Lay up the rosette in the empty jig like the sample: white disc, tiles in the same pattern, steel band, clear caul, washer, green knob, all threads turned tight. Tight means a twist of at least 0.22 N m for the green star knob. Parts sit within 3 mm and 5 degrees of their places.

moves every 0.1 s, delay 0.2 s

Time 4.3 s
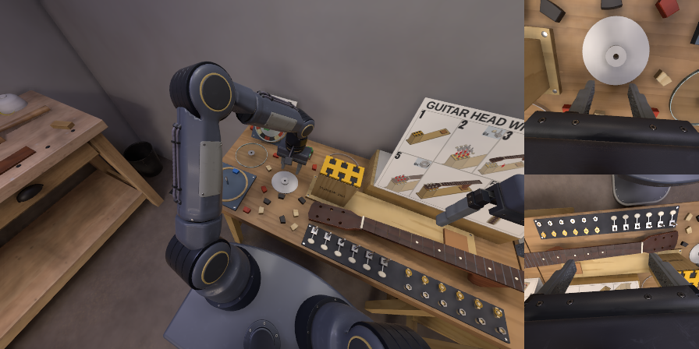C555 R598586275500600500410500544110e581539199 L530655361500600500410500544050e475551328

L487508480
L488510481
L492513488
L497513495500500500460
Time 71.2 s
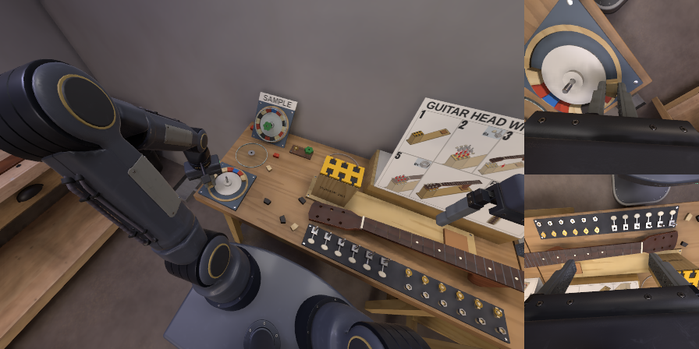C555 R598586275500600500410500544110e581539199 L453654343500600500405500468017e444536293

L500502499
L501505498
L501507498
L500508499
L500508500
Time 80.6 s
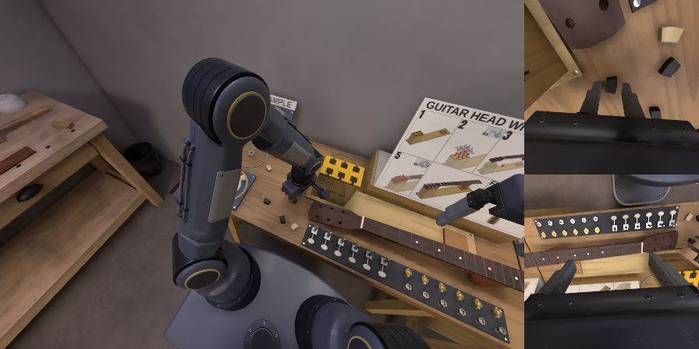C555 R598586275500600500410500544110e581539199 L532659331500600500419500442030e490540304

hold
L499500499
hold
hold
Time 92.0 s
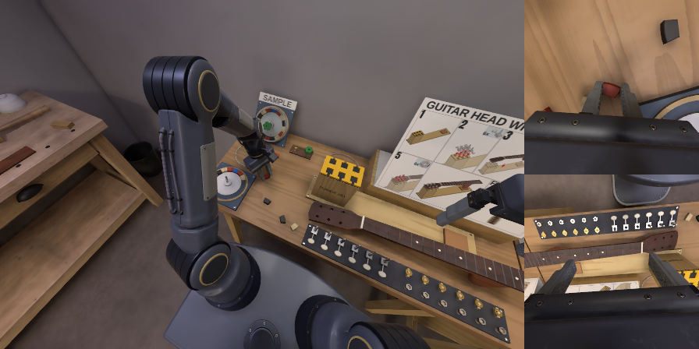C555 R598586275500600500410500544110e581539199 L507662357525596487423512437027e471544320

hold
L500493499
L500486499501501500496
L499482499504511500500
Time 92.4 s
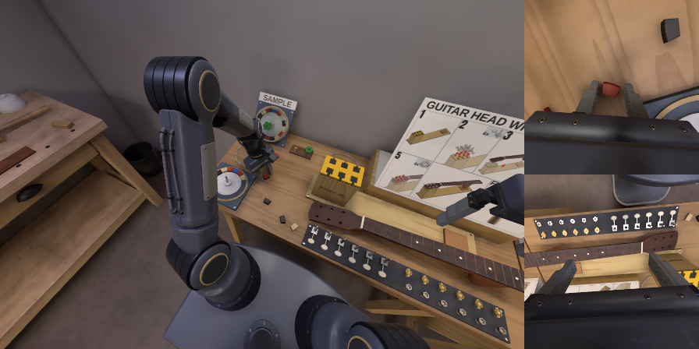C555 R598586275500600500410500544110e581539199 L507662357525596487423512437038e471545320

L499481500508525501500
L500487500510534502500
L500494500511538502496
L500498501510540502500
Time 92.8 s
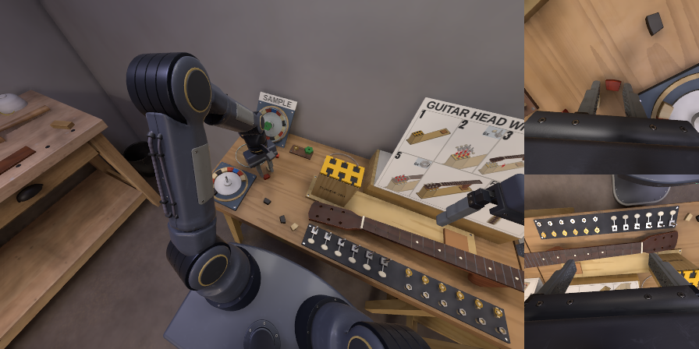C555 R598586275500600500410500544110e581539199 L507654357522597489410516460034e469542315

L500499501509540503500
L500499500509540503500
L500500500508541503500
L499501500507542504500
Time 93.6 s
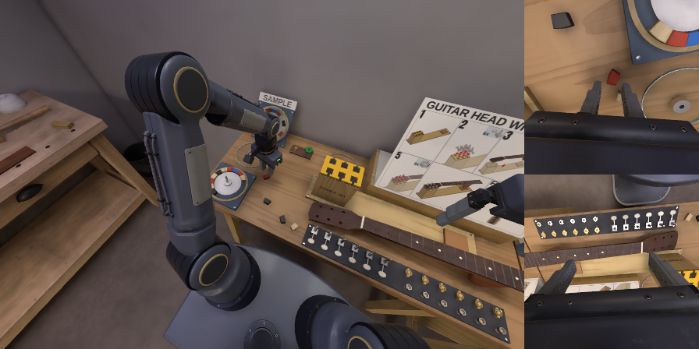C555 R598586275500600500410500544110e581539199 L507654358503600498435503576030e468542316

L499501500501506501500
hold
hold
L500506499500501500500
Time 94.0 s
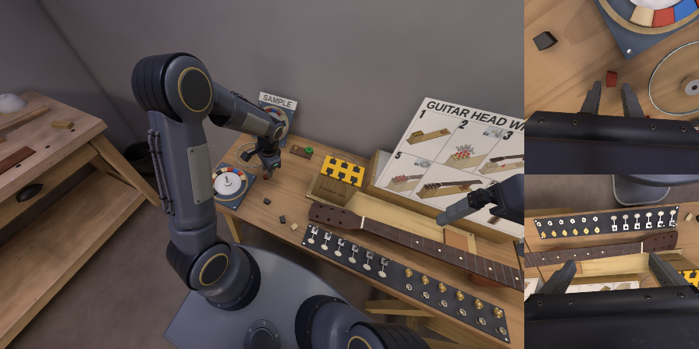C555 R598586275500600500410500544110e581539199 L507656358500600500454500589030e469543317

L500512499500502500500
L500514499500502500500
L500511499500502500470
L499506499
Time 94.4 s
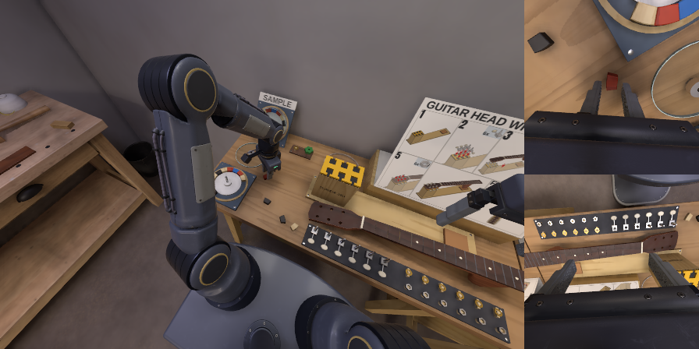C555 R598586275500600500410500544110e581539199 L507660358500600500456500590030e470544319

hold
hold
hold
hold
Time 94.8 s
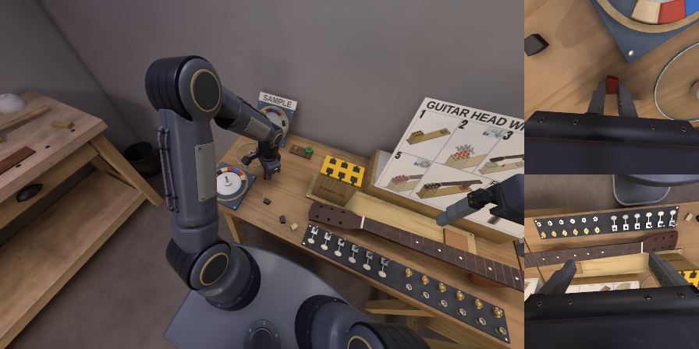C555 R598586275500600500410500544110e581539199 L507662358500600500457500590017e471545320

L500498499
L500492499
L497484498500502499500
L487475492500508499500
L474471485500514500500
L459477478500522501500
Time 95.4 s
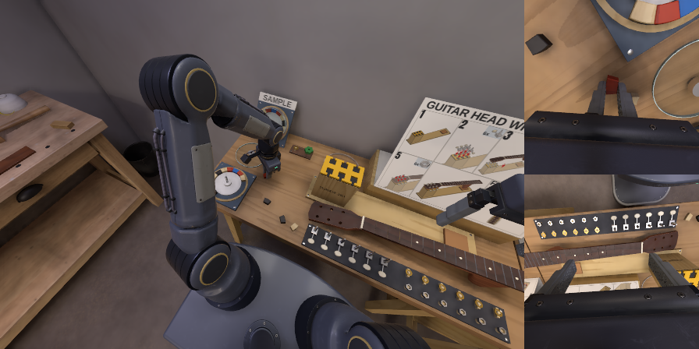C555 R598586275500600500410500544110e581539199 L507659358500600500458500591017e469544318

L449489473500528501500
L445496470500531500500
L445499470500531500500
L446503471500531501500
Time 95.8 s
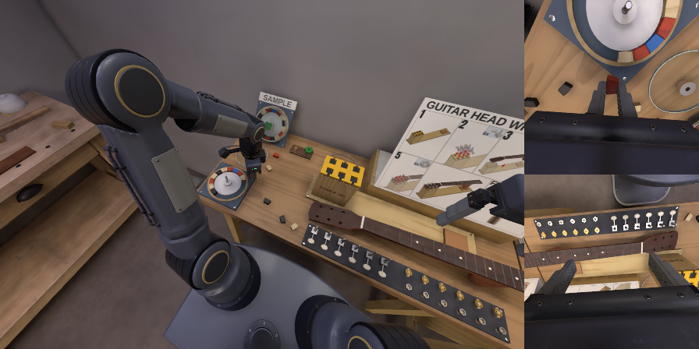C555 R598586275500600500410500544110e581539199 L490649349500600501489499599017e453538305

L453506474500527501500
L466510481500519501500
L480513489500512501500
L491508495499506501500
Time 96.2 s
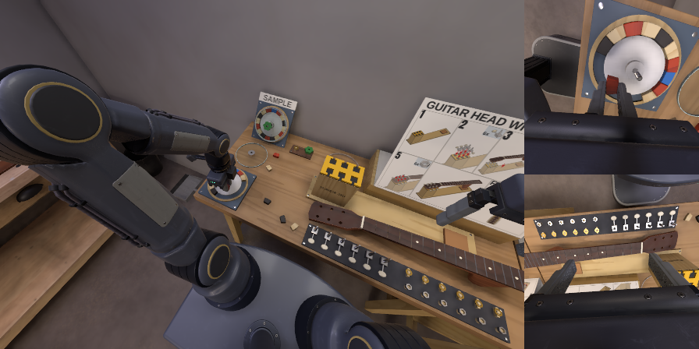C555 R598586275500600500410500544110e581539200 L468651337501600501534499594017e442535289

L497502498
hold
L500500500
hold
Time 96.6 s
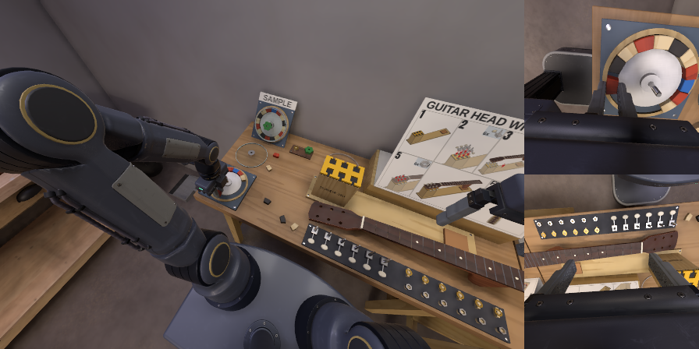C555 R598586275500600500410500544110e581539199 L462654334500600500544500590017e442535288

L500502500
L500505501
L500508500
L500509500
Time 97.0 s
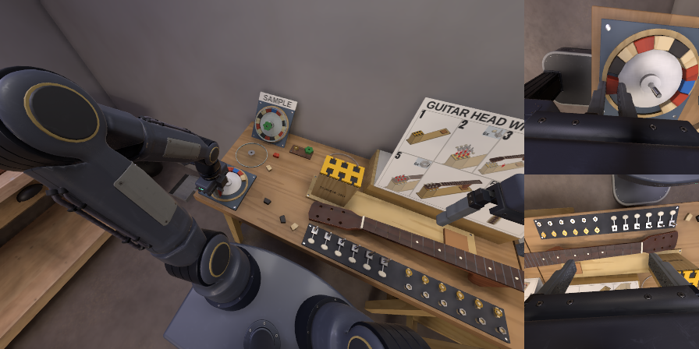C555 R598586275500600500410500544110e581539199 L462655334500600500544500590017e442536289

L499508500501500500500
L499506500501500499513
L499503500
L499500500500500500500
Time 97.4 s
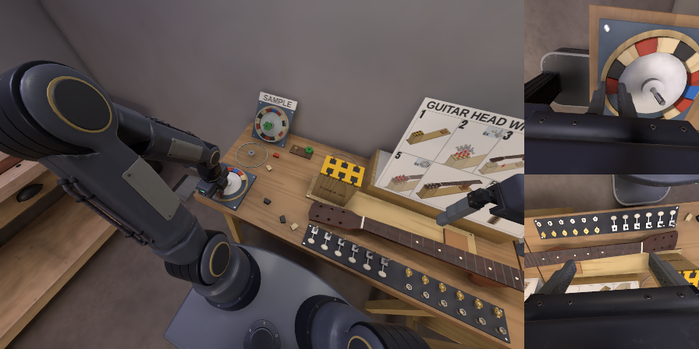C555 R598586275500600500410500544110e581539199 L462659334500600500544500590017e443536293

hold
hold
L500492499
L502484499500497500500
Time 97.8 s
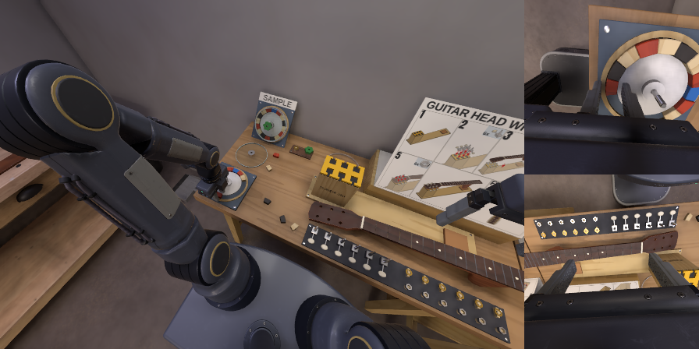C555 R598586275500600500410500544110e581539199 L462659335500600500544500590030e443536294

L514481494500485500500
L528483489500471500500
L536488486500462500500
L539493485500458500500
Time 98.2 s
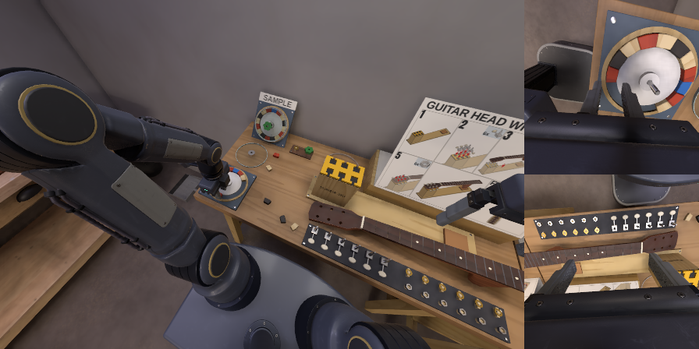C555 R598586275500600500410500544110e581539199 L466653333500600500529500596030e442535288

L539497485499457499500
L540499485499456499500
L541500485500455499500
L541500485500456499500
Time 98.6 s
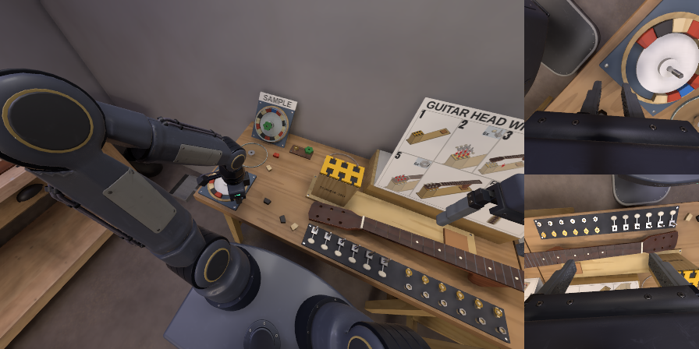C555 R598586275500600500410500544110e581539199 L483650327500600500466500594030e443535289

L543500484499454499500
L544501483499452499500
L543504484500453499500e537498513
L543507484500454499500
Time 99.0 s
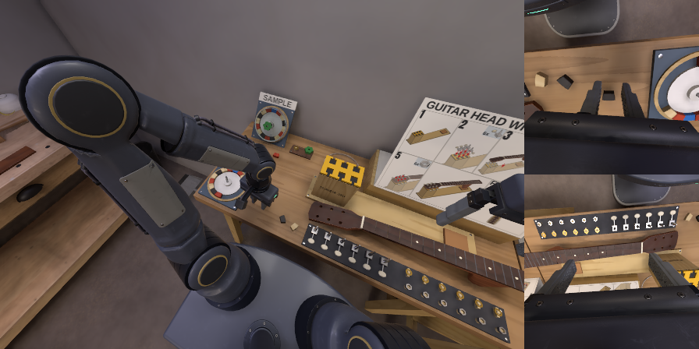C555 R598586275500600500410500544110e581539199 L502650320499600500414499552030e451535297

L534510487500463499500
L521513491500475499500
L510510496500487499500
L503505499
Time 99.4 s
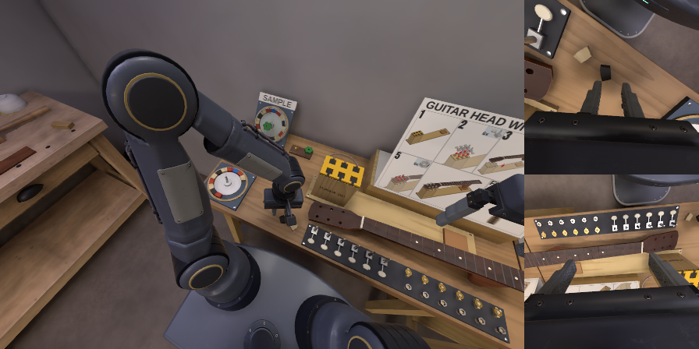C555 R598586275500600500410500544110e581539199 L517654315499600501400499497030e468535302

hold
hold
L499499499
L499503498500499500500
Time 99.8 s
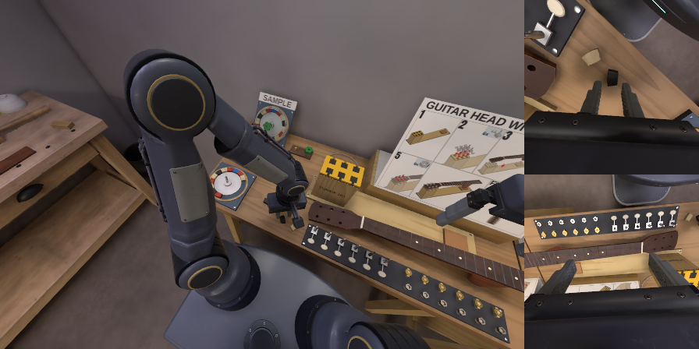C555 R598586275500600500410500544110e581539199 L520656314500600501401500486030e473536303

L499509498500496500500
L499513498500496500500
L499512498
L499508499500499499470
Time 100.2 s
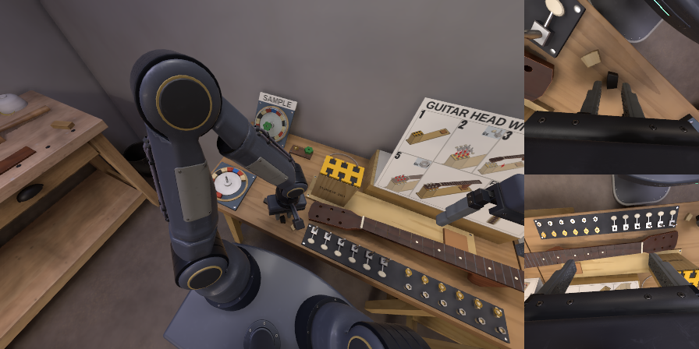C555 R598586275500600500410500544110e581539199 L520659313500600500402500482030e475536304

L499504500
L499501500500500500500
hold
hold
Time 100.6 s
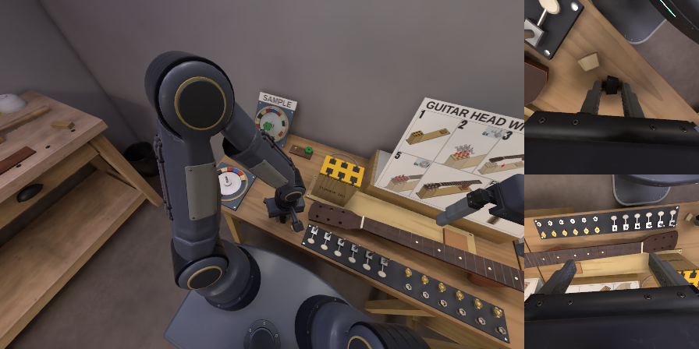C555 R598586275500600500410500544110e581539199 L520662313500600500402501481024e478537305

L499499499
L499495499
L499488500
L493479502500507500500
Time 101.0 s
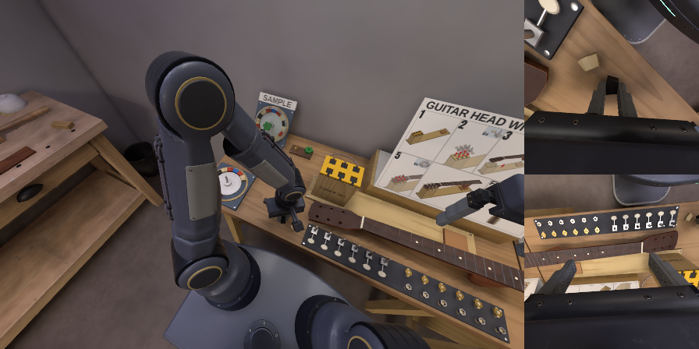C555 R598586275500600500410500544110e581539199 L520662313500600500402500481017e479537305

L482472506500518500500
L469474511500529500500
L459483515500539500500
L454492516500545501500
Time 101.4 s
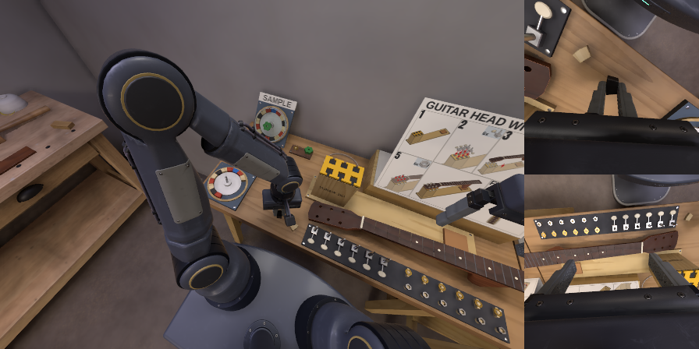C555 R598586275500600500410500544110e581539199 L515652315501600500400501500017e467535302

L454497517501546501500
L455499517501546501500
L456500516501544501500
L457501516501543501500
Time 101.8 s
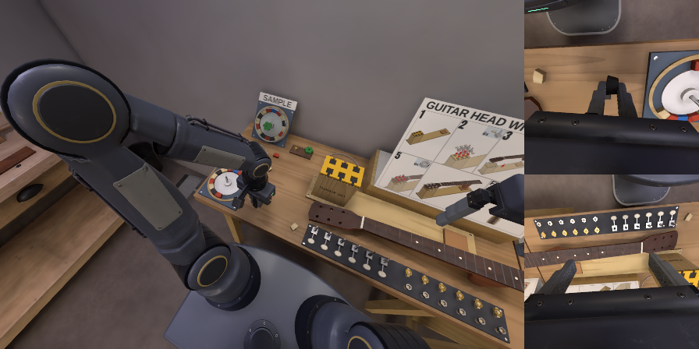C555 R598586275500600500410500544110e581539199 L495649323501600500422501563017e449535295

L457504516500543501500
L457506516500543501500
L465510513501535501500
L478513508501522501500
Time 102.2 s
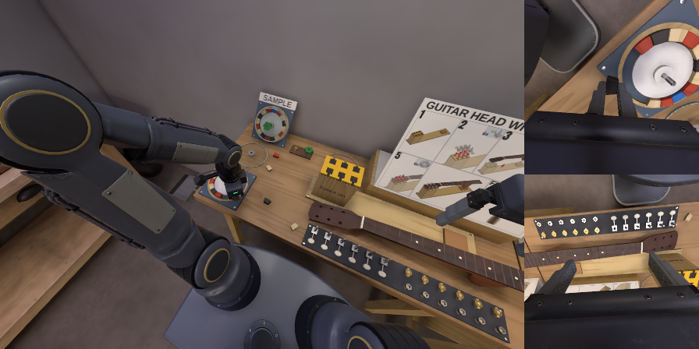C555 R598586275500600500410500544110e581539199 L476650330501600499477501597017e442535288

L489510504501512501500
L496504502
L499500500500501500500
hold
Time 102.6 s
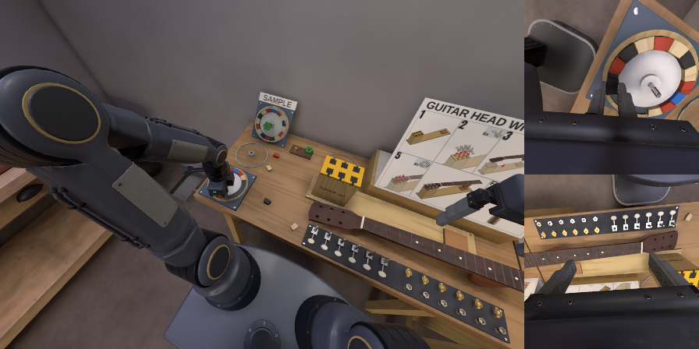C555 R598586275500600500410500544110e581539199 L468654333500600500506500600017e442535289

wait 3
L500500500
hold
L500500500
hold
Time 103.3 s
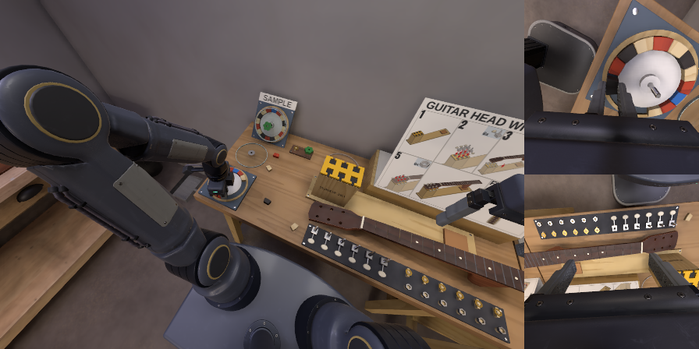C555 R598586275500600500410500544110e581539199 L468654333500600500507500600017e443536290

hold
L500502499
L500504499
L500507500
L499509500
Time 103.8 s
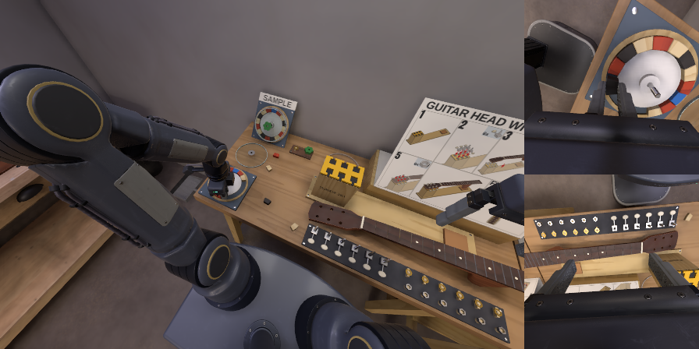C555 R598586275500600500410500544110e581539199 L468655333500600500507500600017e443536291

L499508499
L499506499500500500513
L499503499
hold
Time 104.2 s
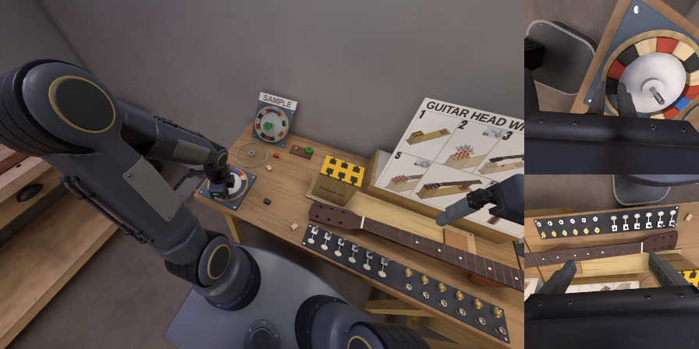C555 R598586275500600500410500544110e581539199 L468658333500600500506500600017e444536294

hold
hold
hold
hold
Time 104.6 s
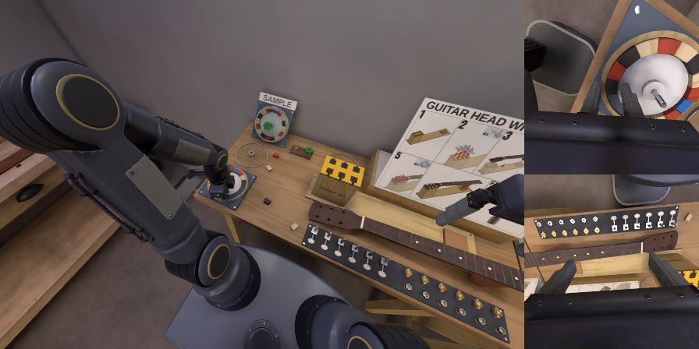C555 R598586275500600500410500544110e581539199 L468659333500600500506500600030e445536295

L500492500
L503485499
L519482497500506500500
L537485496500514500500
L551491495500519500500
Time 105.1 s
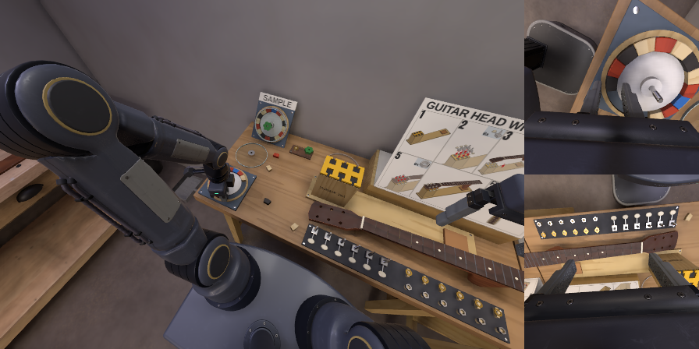C555 R598586275500600500410500544110e581539199 L468656333500600500507500600030e443536292

L558497494500520500500
L559501494500521499500
L553504494500519499500
L538509495500514499500
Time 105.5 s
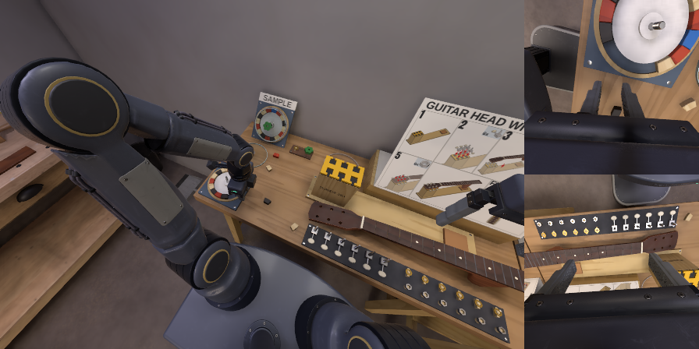C555 R598586275500600500410500544110e581539199 L489652331499600500532500595030e448536297

L524512497500508499500
L511508499500504499500
hold
hold
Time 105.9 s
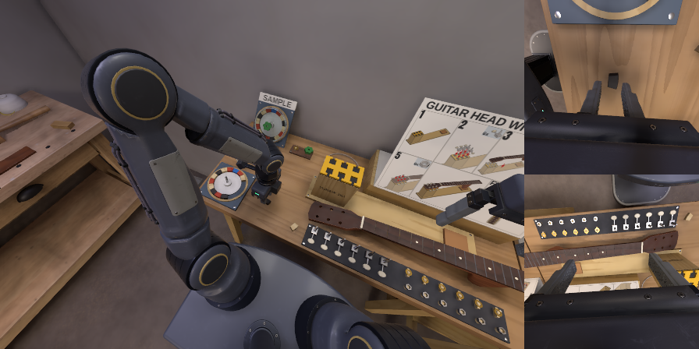C555 R598586275500600500410500544110e581539199 L507655330500600500551500586030e459538308

hold
hold
L499506499
L499513499
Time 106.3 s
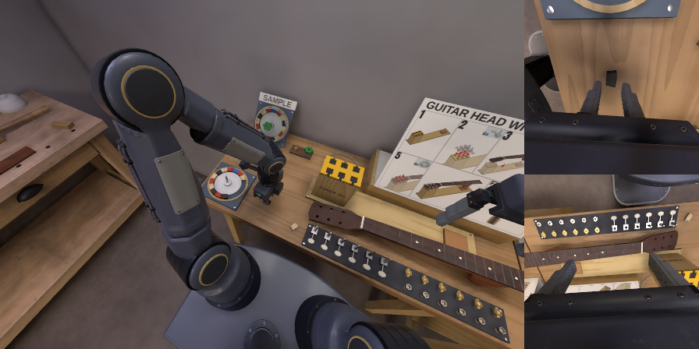C555 R598586275500600500410500544110e581539199 L507656330500600500553500585030e460538308

L499514499500501500500
L499511499500501500470
L499506499
L499502499
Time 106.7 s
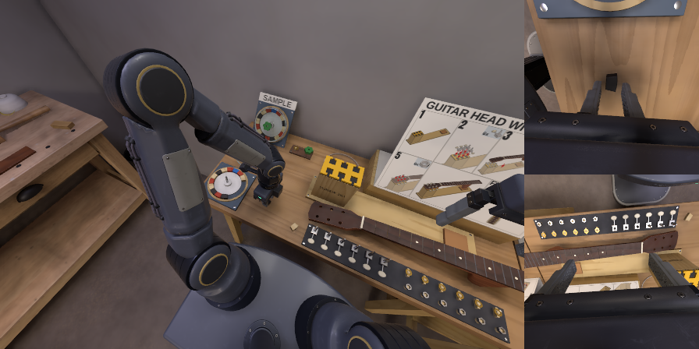C555 R598586275500600500410500544110e581539199 L507661329500600500553500585030e463539311

hold
hold
hold
L500498499
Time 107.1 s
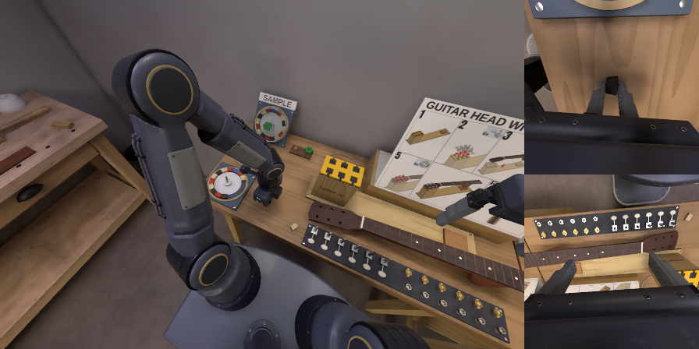C555 R598586275500600500410500544110e581539199 L507662329500600500553500585017e464540313

L500491500
L498484501500502500500
L490477506500512500500
L481474512500524500500
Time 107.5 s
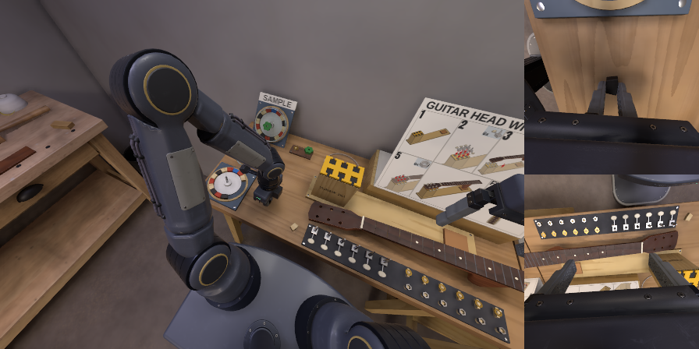C555 R598586275500600500410500544110e581539199 L507661329500600500554500584017e463540311

L471481519500535500500
L465492524501543500500
L463499526501547501500
L465502524501545501500
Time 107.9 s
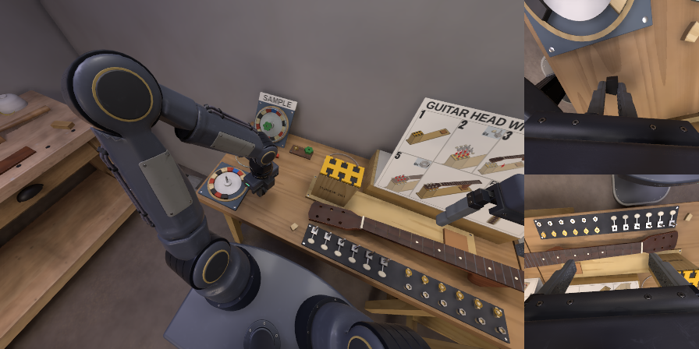C555 R598586275500600500410500544110e581539199 L502652333501600500573499568017e452538305

L473507518500535500500
L484510511500522500500
L492506505501511501500
hold
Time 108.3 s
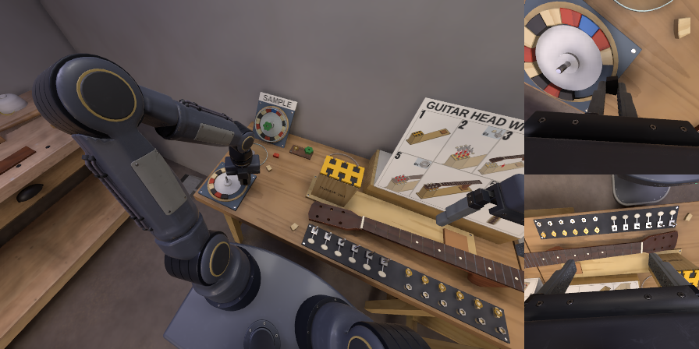C555 R598586275500600500410500544110e581539199 L486652344501600500600499508017e446539305

hold
L500500499
hold
L500502500
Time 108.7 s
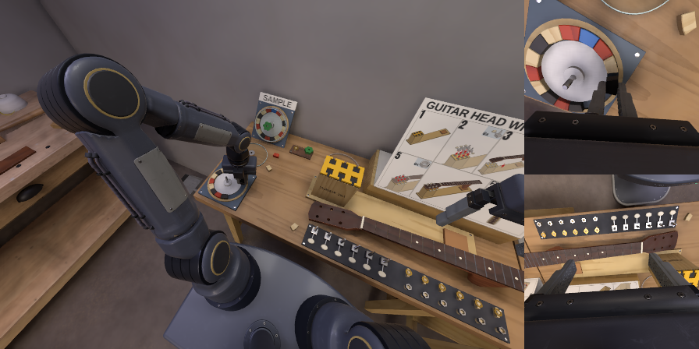C555 R598586275500600500410500544110e581539199 L483654346500600500600500494017e446540306

L501505500
L501507500
L500508499
L499508500
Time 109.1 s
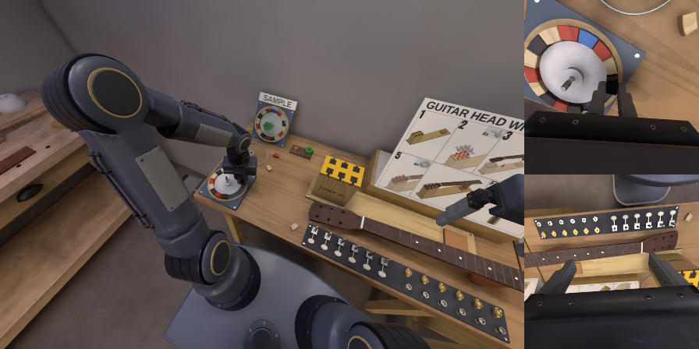C555 R598586275500600500410500544110e581539199 L484656347500600500600500494017e447540307

L500507500500500499513
L500504500
L500500500500500500500
hold
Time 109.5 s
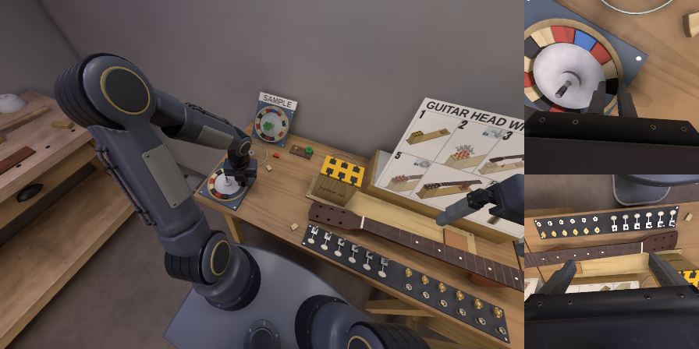C555 R598586275500600500410500544110e581539199 L484659347500600500600500494017e448541310

L500498499
L499492499
L501485501500499500500
L512483509500492500500
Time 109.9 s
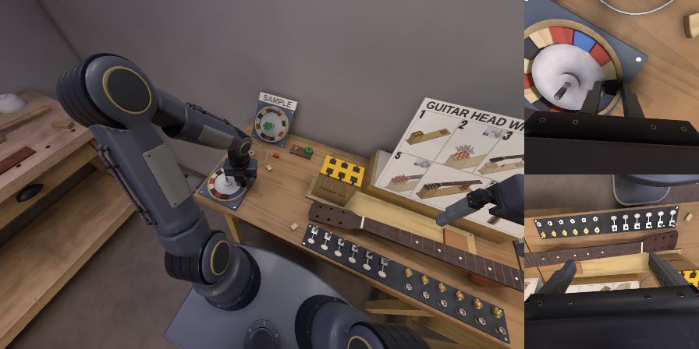C555 R598586275500600500410500544110e581539199 L484659347500600500600500494030e448541310

L525486519500485500500
L535492527500480500500
L539497531500477500500e528510527
L539501530500476500500
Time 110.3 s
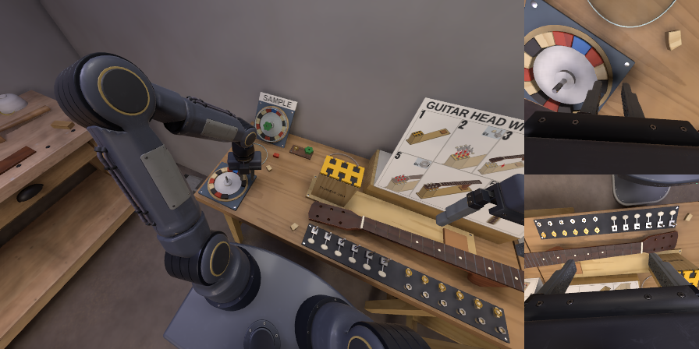C555 R598586275500600500410500544110e581539199 L489653352500600500600500506030e449541310

L535504527500478500500
L524508518500485500500
L514511511501492499500
L505507504501497499500
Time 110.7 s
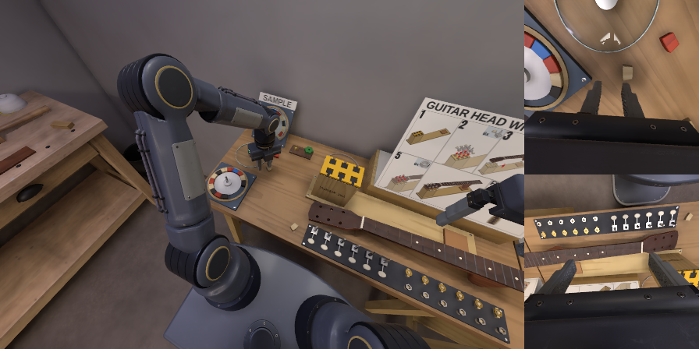C555 R598586275500600500410500544110e581539199 L506653365500600499592500539030e461546322

hold
hold
L499500499500500500500
L499501500
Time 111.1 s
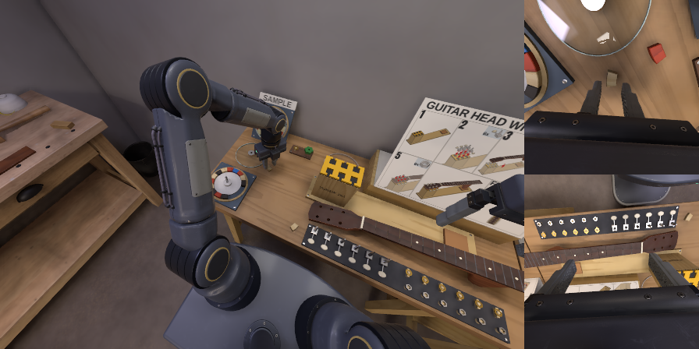C555 R598586275500600500410500544110e581539199 L510656368500600500589500546030e465549325

L499506500500501500500
L499511500
L499512500500502500500
L499510500500502500470
